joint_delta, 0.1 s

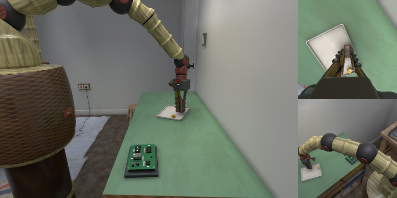R joints -26 65 21 51 0 42 -21, 699 334 38, 0 0 -100, 74 -68 0, 18. Torso joints 419. Base. Camera 606 -607 405, -10 95 -31, 100 9 -4

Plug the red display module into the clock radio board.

R507453513538500497533482 B500500500
